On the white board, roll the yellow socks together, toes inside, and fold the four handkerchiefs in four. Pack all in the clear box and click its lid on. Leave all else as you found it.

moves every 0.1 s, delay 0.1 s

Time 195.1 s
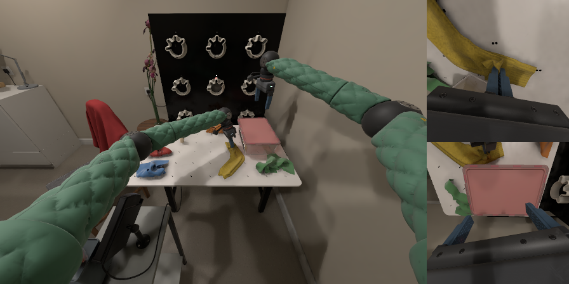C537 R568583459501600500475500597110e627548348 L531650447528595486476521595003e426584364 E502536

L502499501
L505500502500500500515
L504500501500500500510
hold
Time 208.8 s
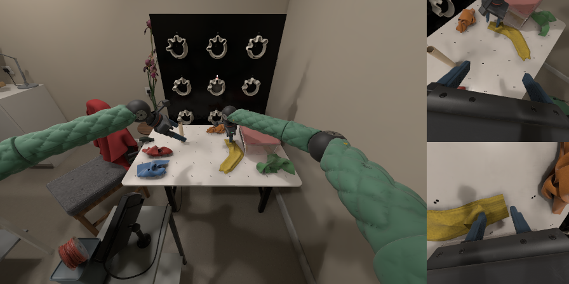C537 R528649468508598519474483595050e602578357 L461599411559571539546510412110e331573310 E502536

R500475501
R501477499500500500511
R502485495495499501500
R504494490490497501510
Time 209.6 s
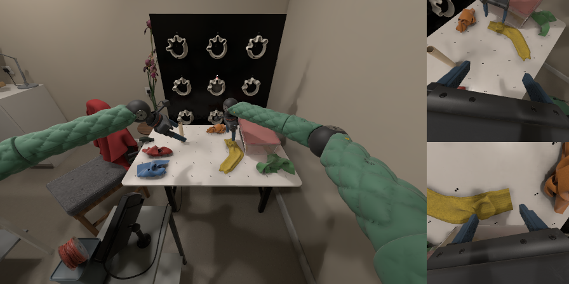C537 R530640462507600500469502595087e601574359 L461599411559571539546510412110e331573310 E502536

R502503491491498500500
R501507496
R500512498
R501516499
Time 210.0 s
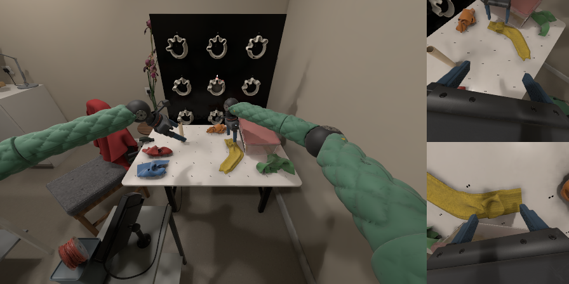C537 R530642460507599492467510594087e598576359 L461599411559571539546510412110e332573310 E502536

R501518499
R501517499
R501514499
R501510499
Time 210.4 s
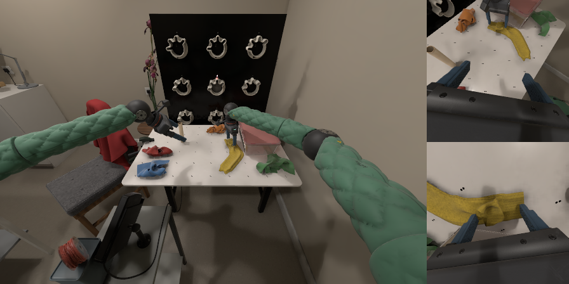C537 R530651460507599492467510594087e597579359 L461599411559571539546510412110e331573310 E502536

hold
R501500498
hold
hold
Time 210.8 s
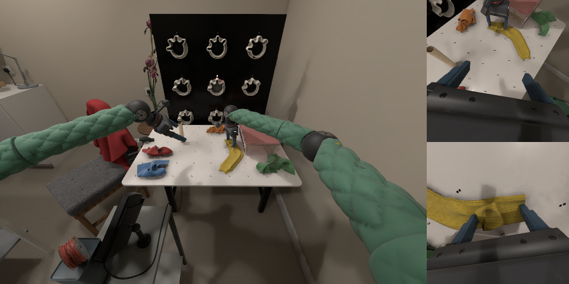C537 R530652460507599492467510594087e597580359 L461599411559571539546510412110e332573310 E502536

hold
R501500500500500500494
R500500502500500500487
R500500503
R499499502500500500494
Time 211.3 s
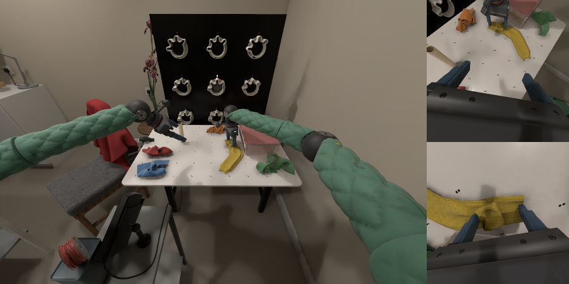C537 R530652461507600492467509594074e596580359 L461599411559571539546510412110e331573310 E502536

R499499502
R499499502500500500493
R499500503
R499499502499500500494
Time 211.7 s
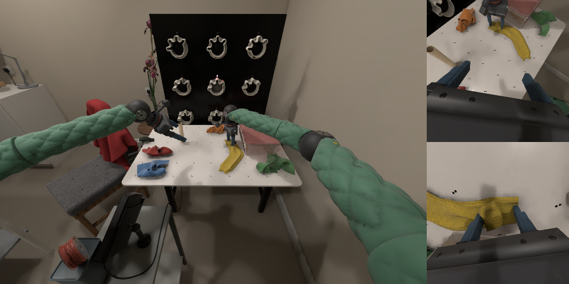C537 R530652462506600493467509594061e594580359 L461599411559571539546510412110e332573310 E502536

R500499502
R500500502500500500494
R500500503
R499499502500500500494
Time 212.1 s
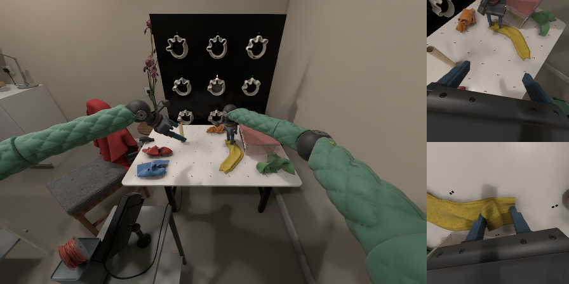C537 R529652464506599492467510594049e592579360 L461599411559571539546510412110e332573310 E502536

R499500502
R499500502500500500493
R500500502
R500499502
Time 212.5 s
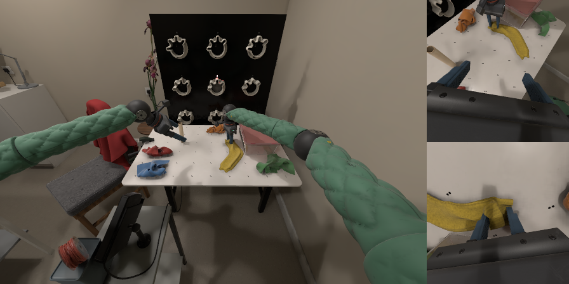C537 R528652465506599492467510594035e589579361 L461599411559571539546510412110e332573310 E502536

hold
hold
hold
R501500500500500500494
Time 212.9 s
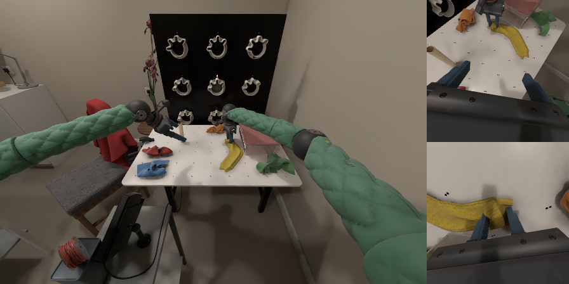C537 R528652466507599492467510594036e589579361 L461599411559571539546510412110e332573310 E502536

R500500501500500500488
hold
R500500501500500500482
R500499501
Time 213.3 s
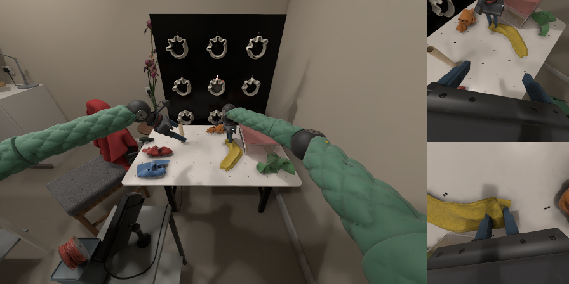C537 R528653467507599492467510594018e587579361 L461599411559571539546510412110e332573310 E502536

R499499501500500500492
hold
R500499500500500500497
R500499501
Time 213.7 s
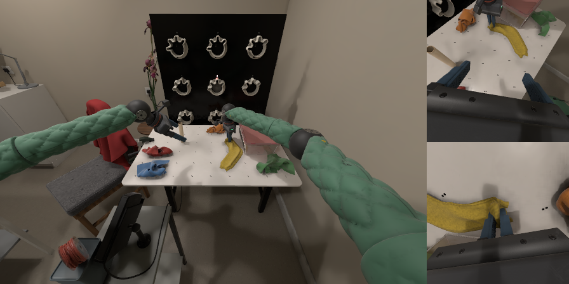C537 R528653468507599492467510594006e586579361 L461599411559571539546510412110e332573310 E502536

R500499501
R500499501
R501499501
hold
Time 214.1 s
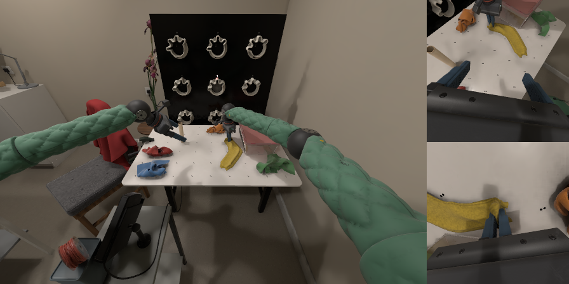C537 R527653469507599492467510594006e584579362 L461599411559571539546510412110e332573310 E502536

hold
hold
R500495498502500501500
R499489498503500503500
R499481497504500503500
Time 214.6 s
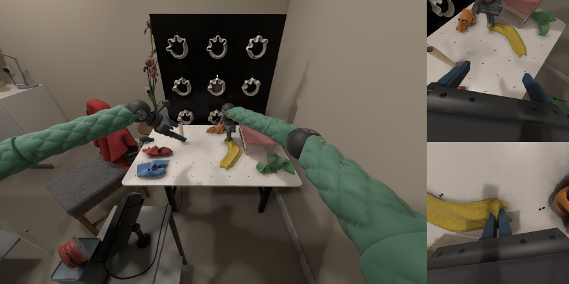C537 R527652468506600493467508594006e587578361 L461599411559571539546510412110e332573310 E502536

R499475496504500503500
R498470495504500503500
R498467494504500504500
R497466492
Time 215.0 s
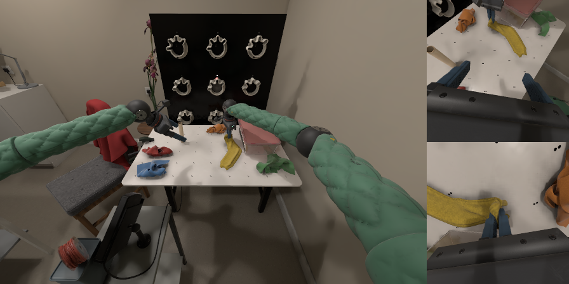C537 R526642467502600499467502594006e595574360 L461599411559571539546510412110e331573310 E502536

R498467490501499501500
R497465486500498500500
R498461484500498500500
R497458481499498500500
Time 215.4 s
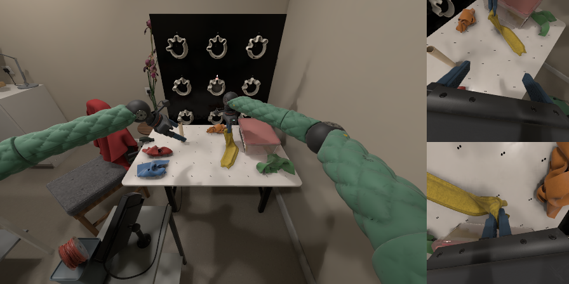C537 R525628463500600501465500594006e601568359 L461599411559571539546510412110e331573310 E502536

R497458480499498500500
R496458481500498500500
R496460481500498500500
R496462482499498500500
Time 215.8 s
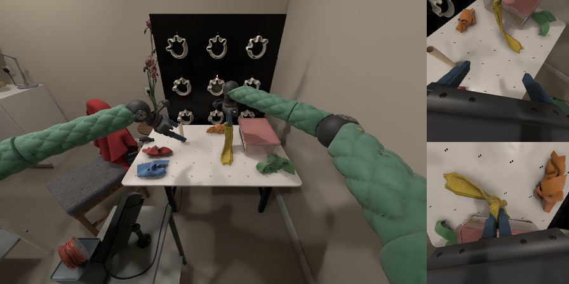C537 R523612456500600501463500593006e607561359 L461599411559571539546510412110e331573310 E502536

R497465484499498501500
R497467486500497501500
R498468488500497500500
R497469488500497500500e493493503
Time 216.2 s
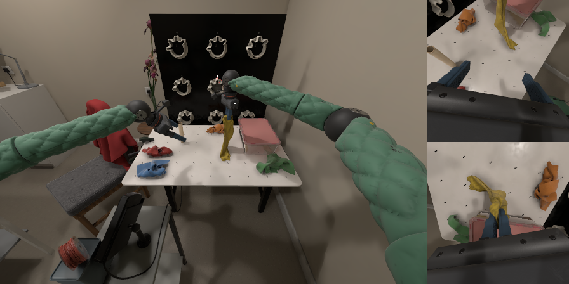C537 R521598450500600501459499591006e609555358 L461599411559571539546510412110e331573310 E502536

R497469488499497500500
R497468488500497500500
R497469489500497500500
R497472490500497500500
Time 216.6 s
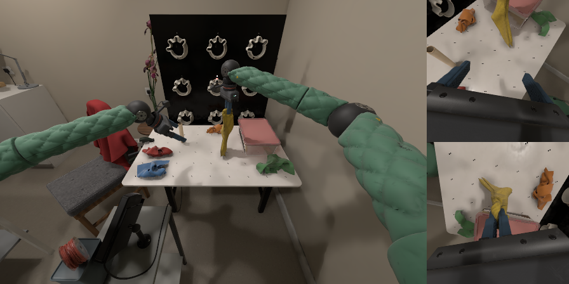C537 R520587446500600500456500590006e610551358 L461600411559571539546510412110e331573310 E502536

R497474490499496500500
R498478491500496500500
R499482493500497500500
R500487495500497500500
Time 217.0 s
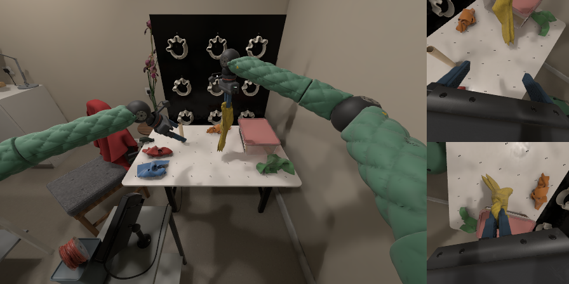C537 R519577442500600500451500587006e610547358 L461600411559571539546510412110e331573310 E502536

R500490496500497500500
R500494497
hold
R501498499
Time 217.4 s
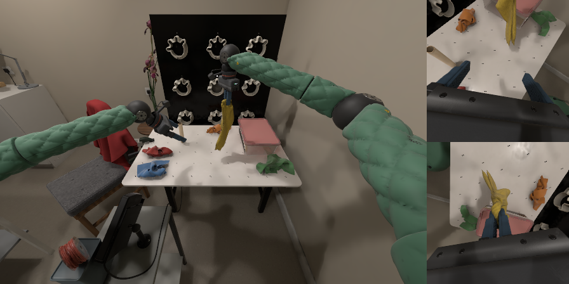C537 R518574441501600500449500586006e610546358 L461600411559571539546510412110e331573310 E502536

hold
hold
hold
hold
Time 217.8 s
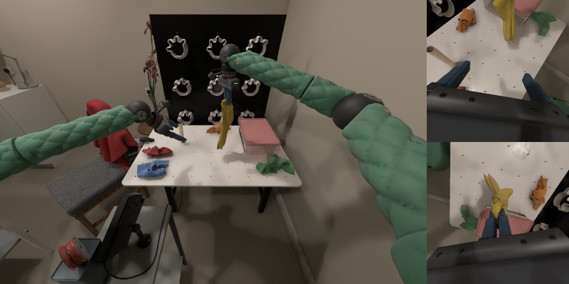C537 R518574441501600500449500586006e610546358 L461600411559571539546510412110e331573310 E502536

hold
hold
hold
hold
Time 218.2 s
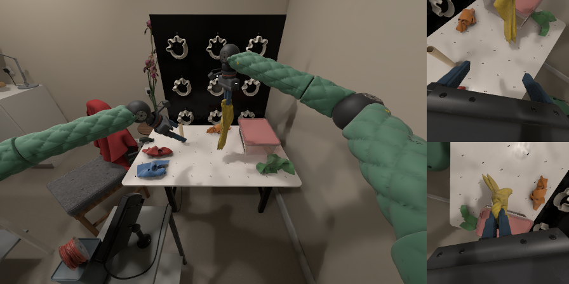C537 R518574441501600500449500586006e610546358 L461600411559571539546510412110e331573310 E502536

hold
hold
hold
hold
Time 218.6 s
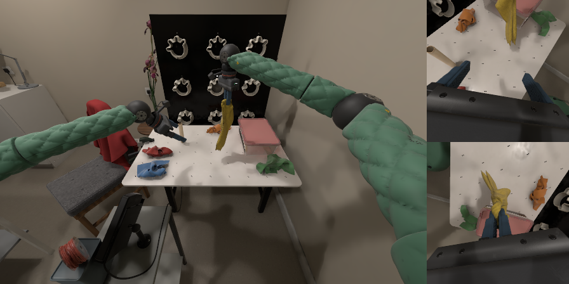C537 R518574441501600500449500586006e610546358 L461600411559571539546510412110e331573310 E502536

hold
hold
hold
hold
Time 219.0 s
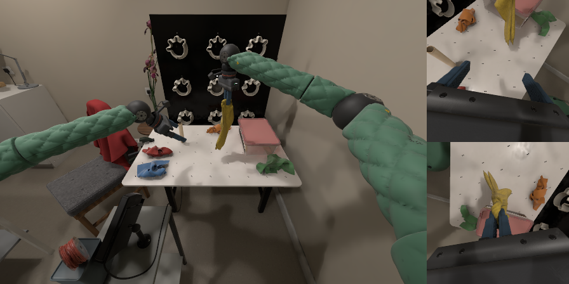C537 R518574441501600500449500586006e610546358 L461600411559571539546510412110e331573310 E502536

hold
hold
hold
hold
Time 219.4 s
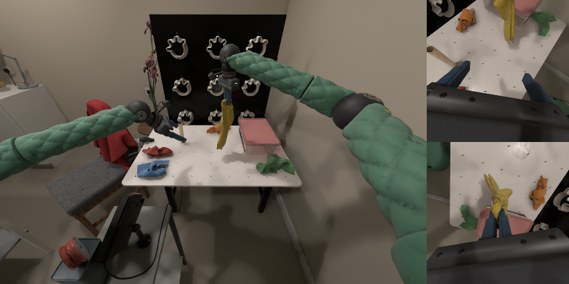C537 R518574441501600500449500586006e610546358 L461600411559571539546510412110e331573310 E502536

hold
hold
hold
hold
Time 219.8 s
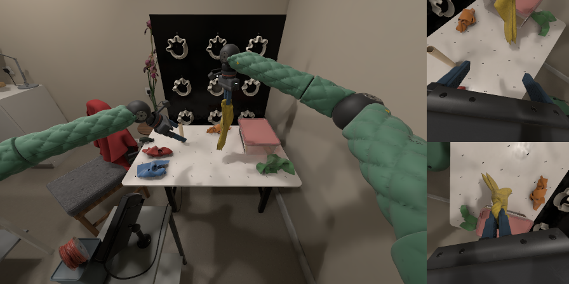C537 R518574441501600500449500586006e610546358 L461600411559571539546510412110e331573310 E502536

hold
hold
hold
hold
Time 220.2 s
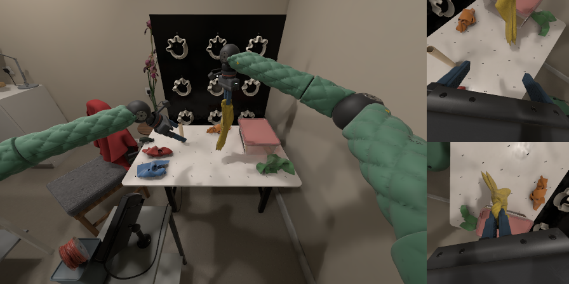C537 R518574441501600500449500586006e610546358 L461600411559571539546510412110e331573310 E502536

hold
hold
hold
hold
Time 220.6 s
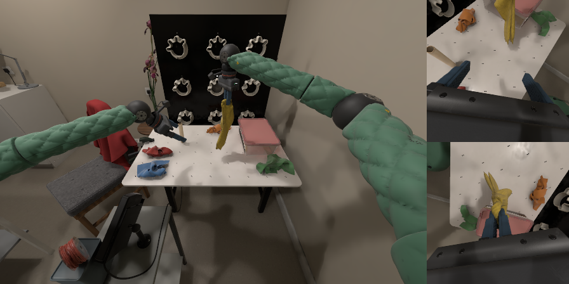C537 R518574441501600500449500586006e610546358 L461600411559571539546510412110e331573310 E502536

hold
hold
hold
hold
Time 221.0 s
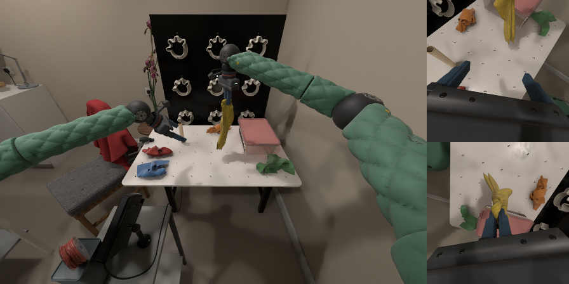C537 R518574441501600500449500586006e610546358 L461600411559571539546510412110e331573310 E502536

hold
hold
hold
hold
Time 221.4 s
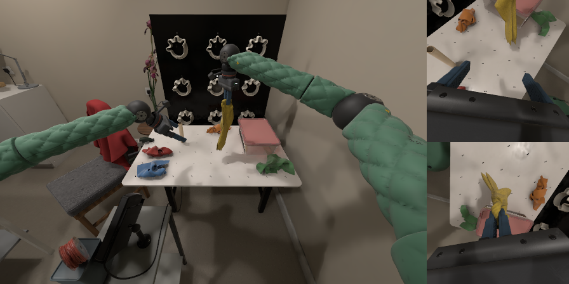C537 R518574441501600500449500586006e610546358 L461600411559571539546510412110e331573310 E502536

hold
hold
hold
hold
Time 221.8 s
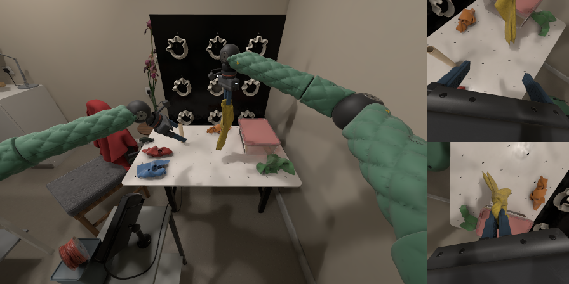C537 R518574441501600500449500586006e610546358 L461600411559571539546510412110e331573310 E502536

hold
hold
hold
hold
R501497499500502501500 L504499500500501499497
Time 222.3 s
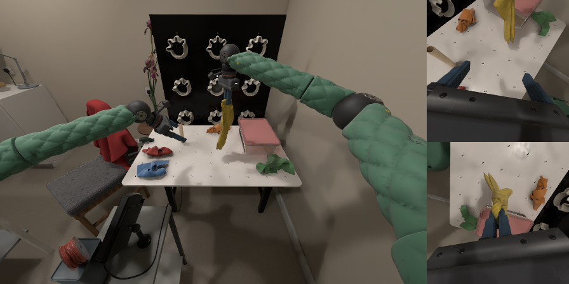C537 R518574441500600500449500586006e610546358 L461600411559571539546510412110e331573310 E502536

R501496499500506501500e494495502 L507500502500501497494
R501494499500508500500 L513502505500501496500
R501492498500508500500 L517503507501502496491
R501491498500507500500 L522506509501502496500
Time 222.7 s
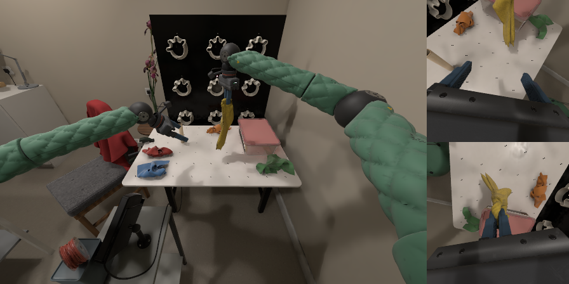C537 R518573441500600500457500590006e610543358 L465601414563568538545508411101e334576313 E502536

R502489499500507500500 L525507512500501496496
R501488499500507500500 L528508513500501496500
R501488498500508500500 L529508514500501496497
R501487498500508500500e492492502 L529508513500502496500
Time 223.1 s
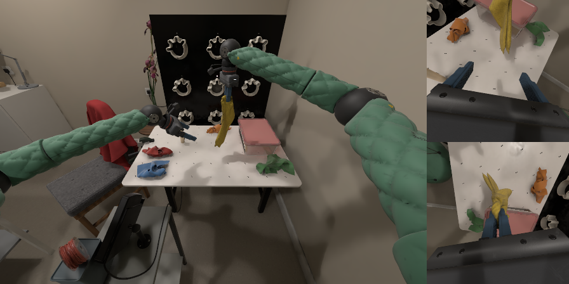C537 R518569441500600500467500594006e610541357 L476605419568564536543505410094e341581320 E502536

R501487498500508500500e493489501 L529508513501502496497
R501487499500507500500e491491502 L528508513501501496500
R501488499500507500500 L526508512500501496497e523514519
R500490498500508500500 L523506511500501495500e521512516
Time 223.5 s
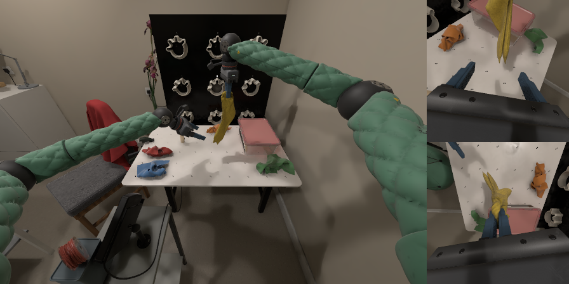C537 R518564441500600500477500597006e609536357 L487609425572560535541503409088e349586327 E502536

R500491498500508500500 L520504509500501495497
R501493498500508500500 L514503506501501496500
R501495498500507500500 L510501503501502497500
L505499501500501498500
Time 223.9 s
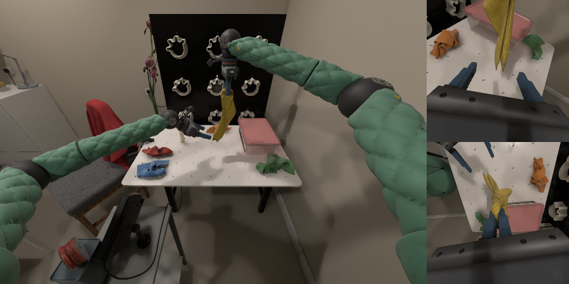C537 R518562441500600500488500599006e609535357 L493611428576555533540501408085e353589329 E502536

R501497499501502500500
R501498499
hold
hold
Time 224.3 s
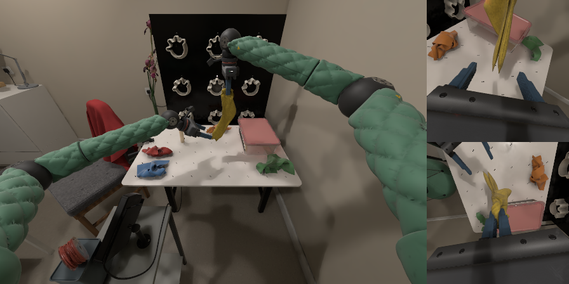C537 R518562441501600500489500599006e609535357 L493611428577555533539500408085e354590330 E502536

hold
hold
hold
hold
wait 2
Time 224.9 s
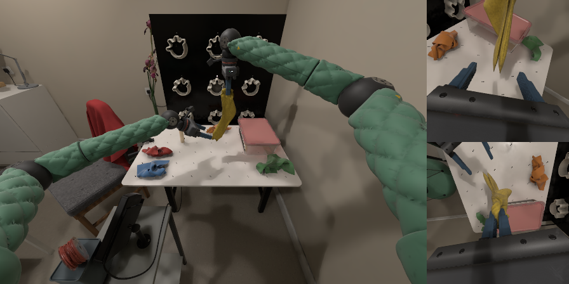C537 R518562441501600500489500599006e609535357 L493611428577555533539500408085e354590330 E502536

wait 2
L505501500500500500495
L510504502500500500490
L518509506
L523512508501500500495
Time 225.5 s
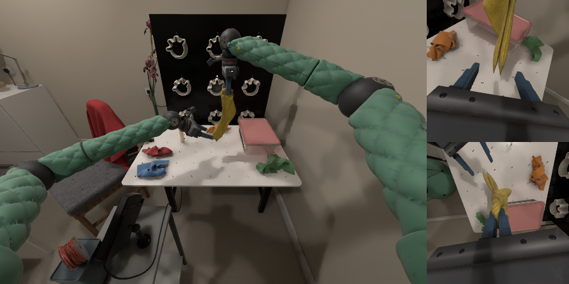C537 R518562441501600500489500599006e609535357 L497613430577555533539500408075e357591332 E502536

L527515510
L529516510500500500495
L529515511e530511518
L525513509500500500495
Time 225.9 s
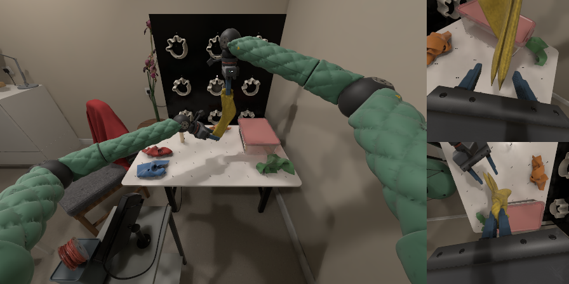C537 R518562441501600500489500599006e609535357 L507620435577555533539500408065e366596337 E502536

L520510507
L514506504
L507502501
hold
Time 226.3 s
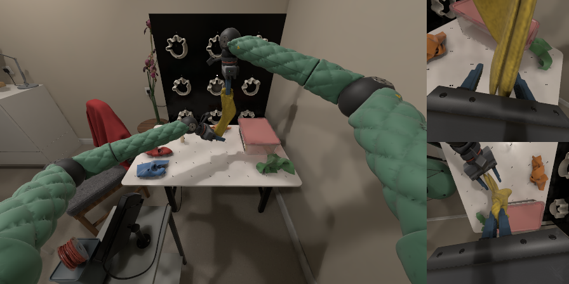C537 R518561441501600500489500599006e608534357 L513623437577555532539500408060e371597340 E502536

hold
L501498499500499500488
hold
hold
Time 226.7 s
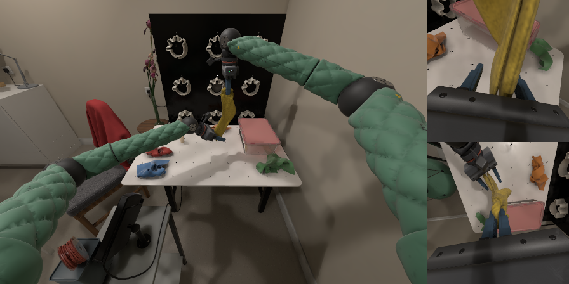C537 R518561441501600500489500599006e609534357 L513623437577554533540500408056e371597340 E502536

hold
L501498499501500500488
hold
hold
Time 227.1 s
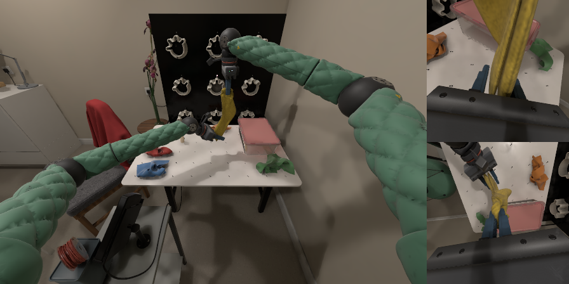C537 R518561441501600500489500599006e609534357 L513623437577554534540500408036e371597340 E502536

hold
L501498498500500500488
hold
hold
hold
